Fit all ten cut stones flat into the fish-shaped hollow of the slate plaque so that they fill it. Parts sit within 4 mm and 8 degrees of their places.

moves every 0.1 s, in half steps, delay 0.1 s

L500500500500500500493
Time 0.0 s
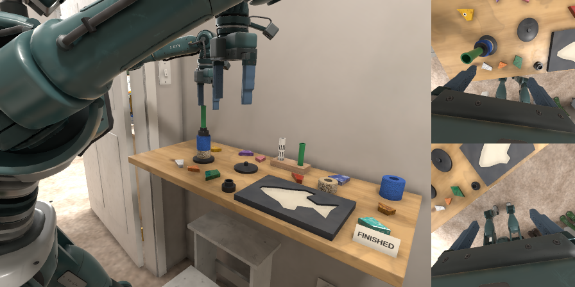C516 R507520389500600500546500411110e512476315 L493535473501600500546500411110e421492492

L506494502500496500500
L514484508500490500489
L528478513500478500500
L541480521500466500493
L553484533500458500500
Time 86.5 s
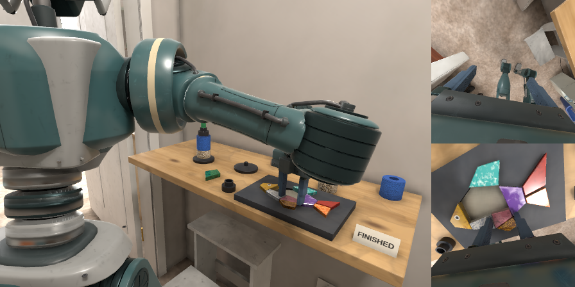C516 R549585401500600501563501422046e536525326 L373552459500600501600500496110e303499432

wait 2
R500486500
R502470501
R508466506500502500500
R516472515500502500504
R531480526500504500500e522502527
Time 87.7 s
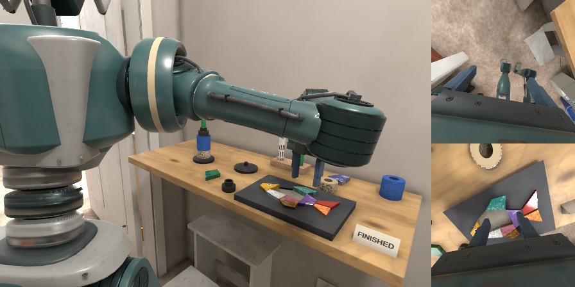C516 R564576414499600501559501419057e547522342 L373552459500600501600500496110e303499432

R578498559501506498500
R578502559501506498500
R576506558498506499500
R575508560498506499500
R577510561501506498500
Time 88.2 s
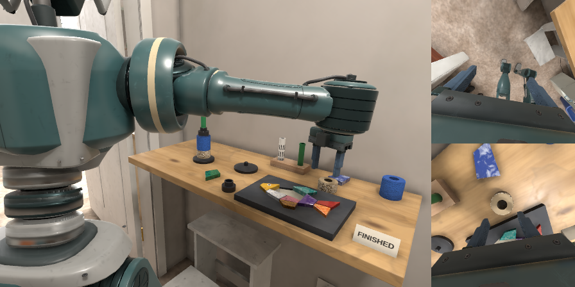C516 R585577430499600500554501416061e555515364 L373552459500600501600500496110e303499432

R576512558501506498500
R565514547
R549516537
R535516527
R522514517501500498500
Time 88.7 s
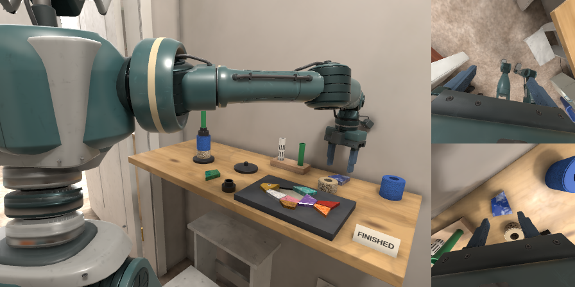C516 R601580444499600501551501414061e555511387 L373552459500600501600500496110e303499432

R513508510
R509506504
hold
hold
hold
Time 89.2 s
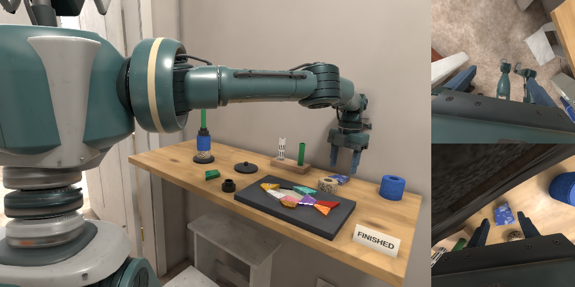C516 R604582446500600501551501414061e555511390 L373552459500600501600500496110e303499432

hold
hold
R500508500
R500516500500502500500
R500522500
R499524502
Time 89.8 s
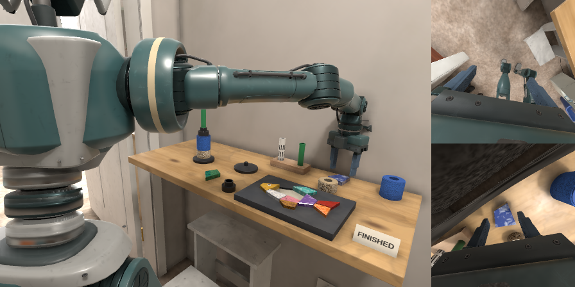C516 R604585445500600501550501413061e555512391 L373552459500600501600500496110e303499432

R499522502
R500518500
R500512500
R500506500498500499476
hold
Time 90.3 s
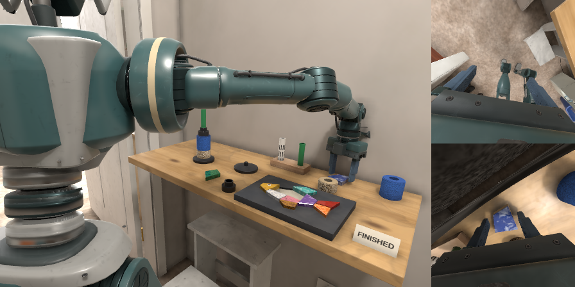C516 R604589446500600501550501413060e554513393 L373552459500600501600500496110e303499432

R500500500500498500500
hold
hold
hold
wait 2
R500480500
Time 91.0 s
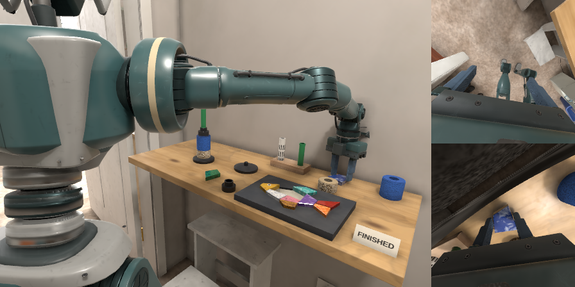C516 R604589446500600501551501414045e554513393 L373552459500600501600500496110e303499432

R498460499
R491446496500498500500
R479444491500494500500
R463452482500490500500
R448464476499486502500
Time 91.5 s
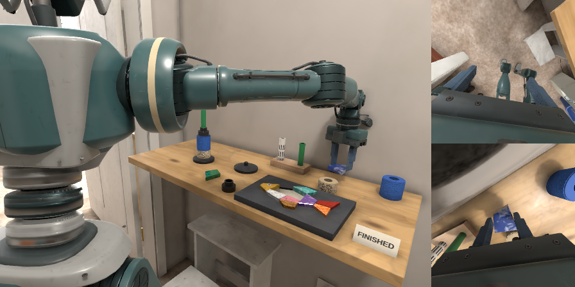C516 R600577443501600501554500416045e556511382 L373552459500600500600500496110e303499432

R430476467499484502500
R416486462499482502500
R409494458502480501500e487534418
R407500457500480503500e486536426
R407508460499480502500e482532434
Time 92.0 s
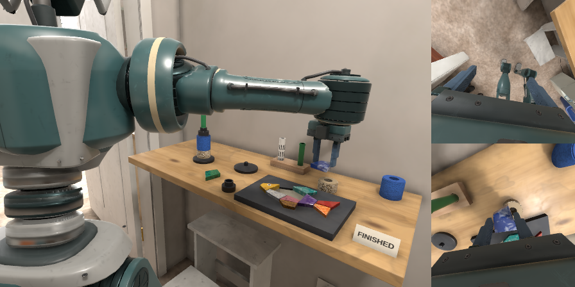C516 R578573433500600501568501426045e554518361 L373552459500600500600500496110e303499432

R409512458499480502500
R409516458499480502500
R410518457499482502500
R424520465499488502500e480516457
R442520474499492502500
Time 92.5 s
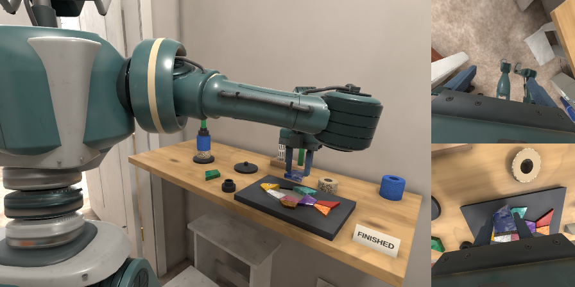C516 R555577421501600501578500438045e549523346 L373552459500600501600500496110e303499432

R459518481
R472514487
R483508492
R491506496
hold
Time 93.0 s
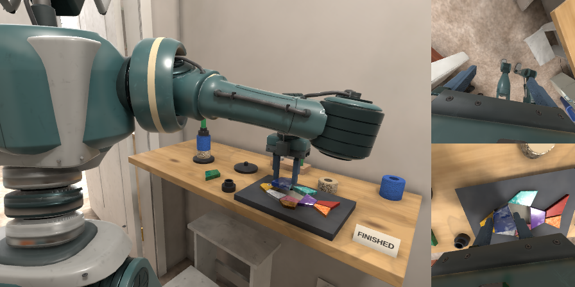C516 R548580418500600500580500439045e547523342 L373552459500600500600500496110e303499432

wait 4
R500502500
R500504500
R498506499502502501500
R500508500
R500510500500500500500
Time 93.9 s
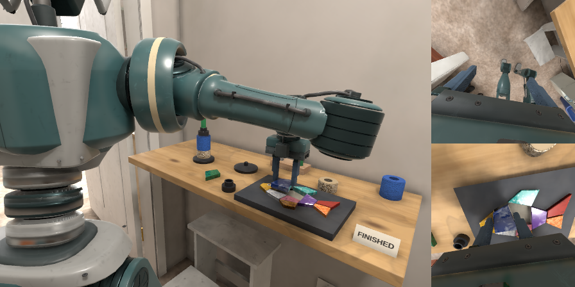C516 R548581418499600501579501439045e547523342 L373552459500600501600500496110e303499432

R500510500
R500508500
R500508500
R500508500
R500510500
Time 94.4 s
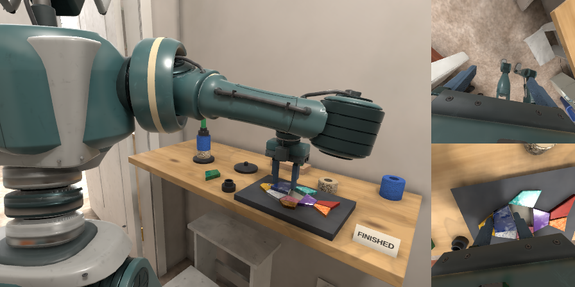C516 R548584418500600501579501439045e547523342 L373552459500600501600500496110e303499432

R498506499e498506499
R496502499
hold
hold
hold
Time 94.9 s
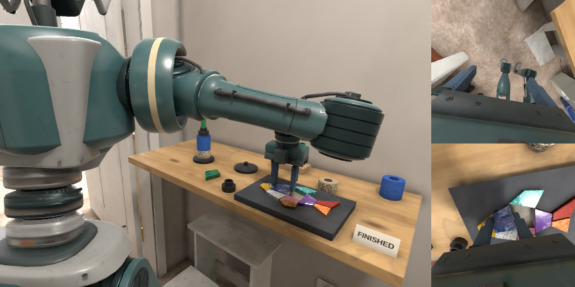C516 R548585418500600501579501439045e547524342 L373552459500600501600500496110e303499432

hold
hold
R500500500500500500510
R500500500500500500506
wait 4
R500484500
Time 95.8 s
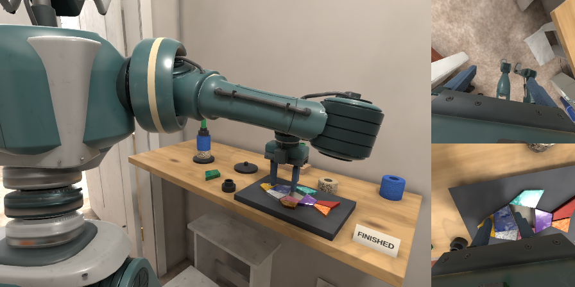C516 R548585418500600501579501439051e547524342 L373552459500600501600500496110e303499432

R497470500
R491470506500496500500
R482476514500490500506
R466482525500480500500
R453486532500474500511e517496538
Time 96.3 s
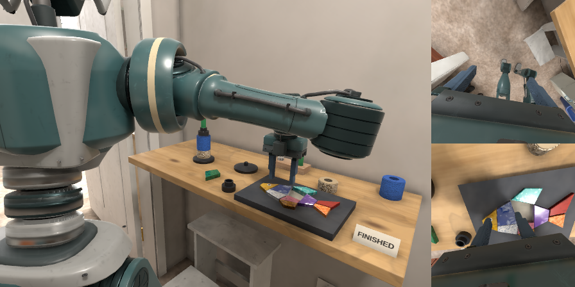C516 R545579420500600501582501443056e548522345 L373552459500600501600500496110e303499432

R436490544500468500500
R424496553500464500505
R419500554499462502500
R418502556499462502500
R416504557500462500500
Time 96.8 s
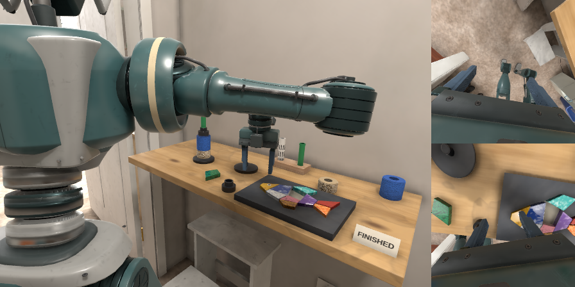C516 R526577432499600500596500472067e555515365 L373552459500600501600500496110e303499432

R416506557502464501500
R418506556502466501500
R422508554502470501500
R432510546500478500500e486470595
R448510536500486500500
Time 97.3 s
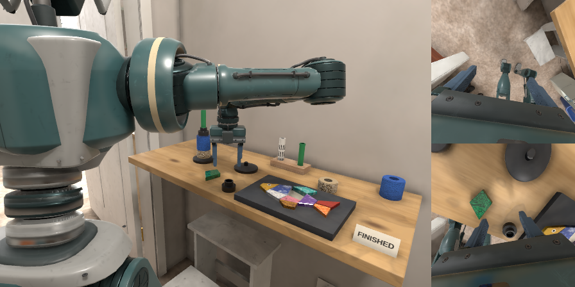C516 R504579446499600500600501503067e554507395 L373552459500600501600500496110e303499432

R465508526
R478508516500498503500
R486508509
R491504506
hold
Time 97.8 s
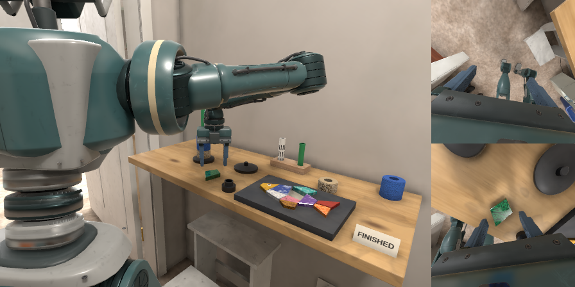C516 R496582451499600500600501507067e551505403 L373552459500600501600500496110e303499432

hold
hold
hold
hold
R501510498
R503518500501500498500
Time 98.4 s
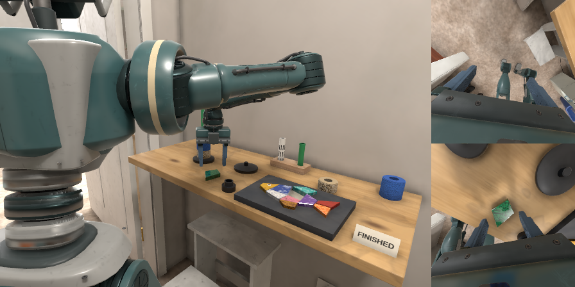C516 R496582451499600500600501507067e551505403 L373552459500600501600500496110e303499432

R503524500
R500524500
R500522500
R500520500
R500514500
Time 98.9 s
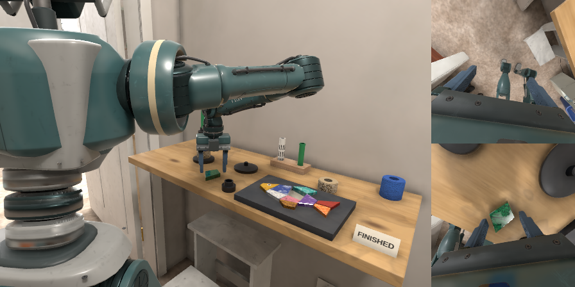C516 R496588451499600500600501507067e550507405 L373552459500600501600500496110e303499432

R500506500500500500477
R500502500
hold
hold
hold
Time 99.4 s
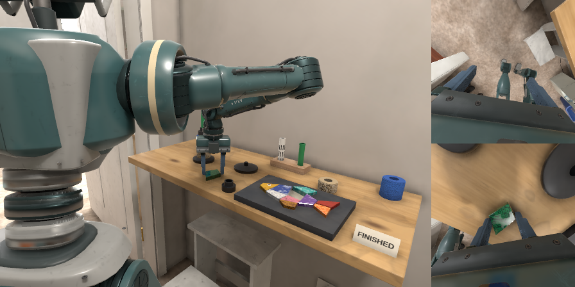C516 R496589451499600500600501507051e550508405 L373552459500600501600500496110e303499432

hold
R500500500500500500492
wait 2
R500486500
R501472498500502500500
R505462496500508500500
R508456493500518500500
R517456488500532500500
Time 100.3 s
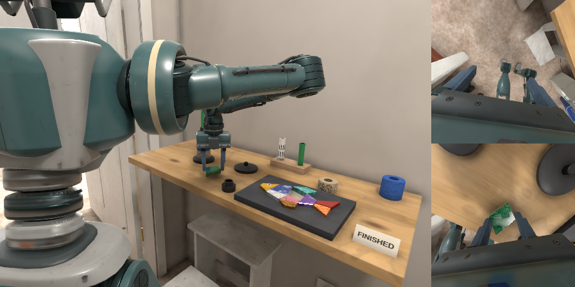C516 R497583450499600500600501503051e552506402 L373552459500600501600500496110e303499432

R527458481500546500500e512494454
R536464472500556500500e515500441
R543472467500560500500
R545478467500564500500
R545482467500564500500
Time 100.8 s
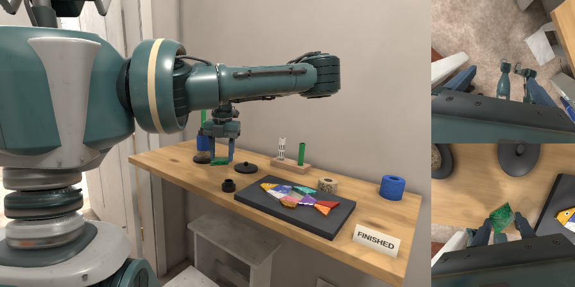C516 R506574444499600501590501457051e555508385 L373552459500600500600500496110e303499432

R545486467500564500500
R545490467500564500500
R547494465497564500500
R544498465497562500500
R544500465500564500500
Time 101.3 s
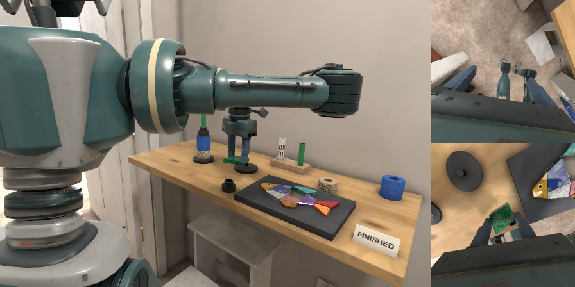C516 R518571435499600500550501413051e555515368 L373552459500600500600500496110e303499432

R544502465501564498500
R547504465500564500500
R547506465498564499500e483526450
R545508467498564499500e482528451
R544510468500562500500
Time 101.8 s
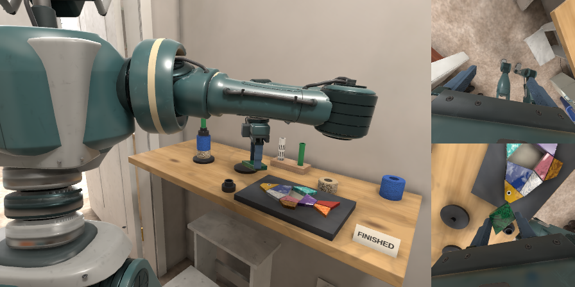C516 R531572426500600501492501400051e551522352 L373552459500600501600500496110e303499432

R544510465500562500500
R544510465500564500500
R545512467500564500500e478522463
R545514467498562499500
R544514465498556499500
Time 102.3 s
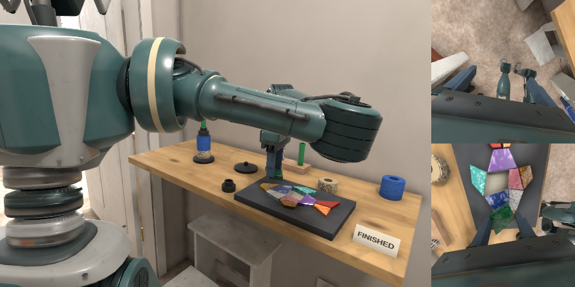C516 R543575418499600501437500423051e546527341 L373552459500600500600500496110e303499432

R543514467500550500500
R537516471500538500500e483512477
R530516477498524499500e488512486
R518514486
R513512490500504500500
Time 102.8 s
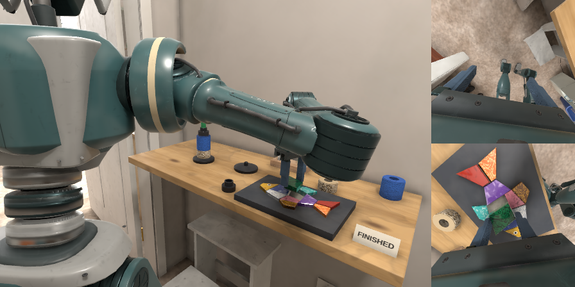C516 R553579410500600500414500450051e542529336 L373552459500600501600500496110e303499432

R508508493
R504504498
hold
R500500500
hold
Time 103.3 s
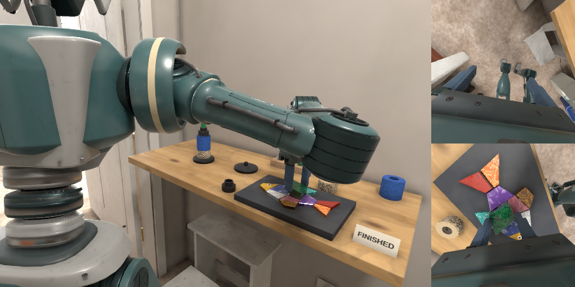C516 R555581409500600500413500450051e542529335 L373552459500600501600500496110e303499432

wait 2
R500500500
R500504503501498498500
R500508503
R499508502
R500508500
R500508500
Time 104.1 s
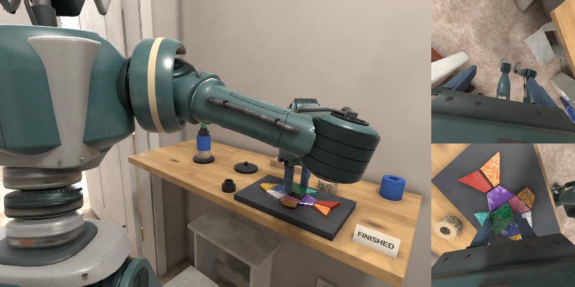C516 R555583410500600501414501449051e542529335 L373552459500600501600500496110e303499432

R500508500
R500506500
R500508500
R500508500
R500506500
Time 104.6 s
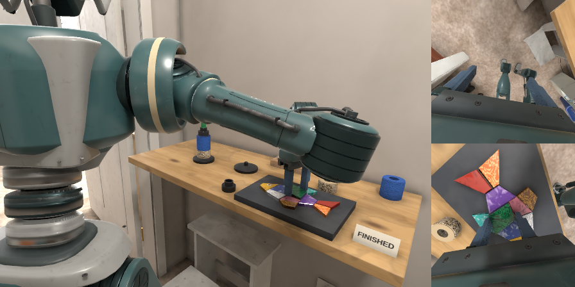C516 R555585410500600501414501449051e542529335 L373552459500600501600500496110e303499432

hold
hold
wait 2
R500500500500500500510
R500500500500500500506
hold
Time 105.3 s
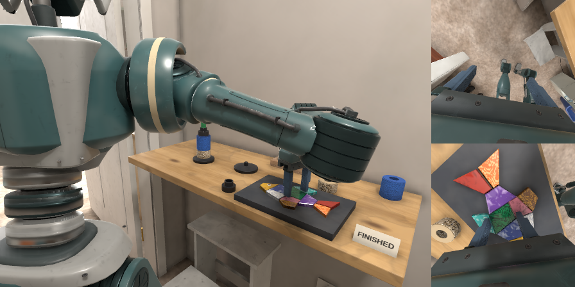C516 R555585410500600501414500449057e542529335 L373552459500600501600500496110e303499432

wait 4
R500498500
R500484500
R500464500e498504499
R499440502e502504504
R499422502500500500514e508484506
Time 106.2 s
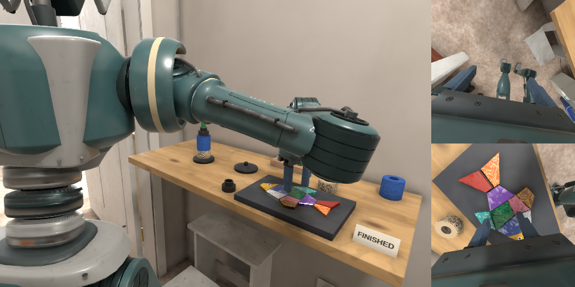C516 R555578410500600501414501449057e542529335 L373552459500600501600500496110e303499432

R498414506e515458506
R494414511500500500526e519446515
R492422517e520446517
R492436517500500500523e515454516
R495454514e510470513
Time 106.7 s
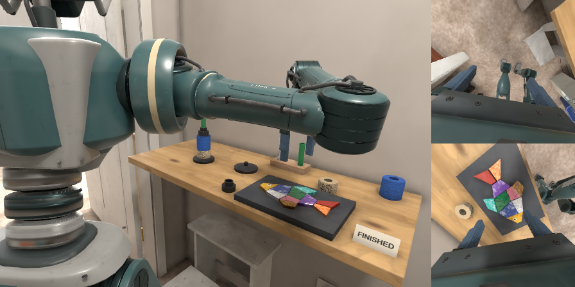C516 R553557413500600501414501449094e546517339 L373552459500600501600500496110e303499432

R494472511e507482510
R497486508
hold
hold
hold
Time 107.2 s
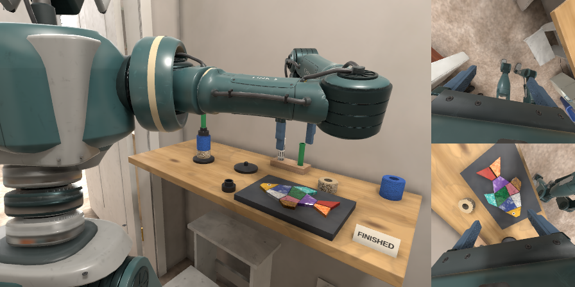C516 R552553414500600501414501449101e547514340 L373552459500600501600500496110e303498432

hold
hold
hold
hold
hold
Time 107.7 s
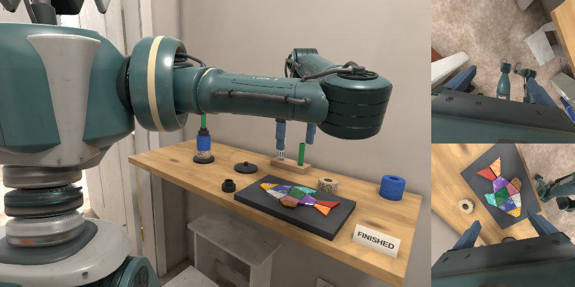C516 R552553414500600501414501449101e547514340 L373552459500600501600500496110e303498432

hold
hold
hold
hold
hold
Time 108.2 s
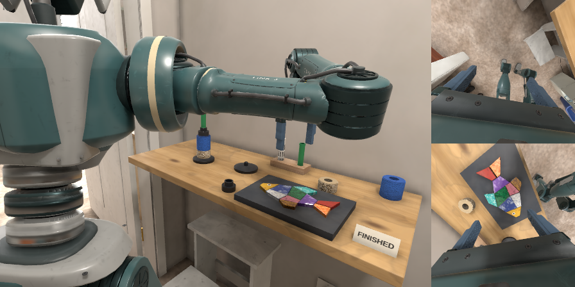C516 R552553414500600501414501449101e547514340 L373552459500600501600500496110e303498432

done
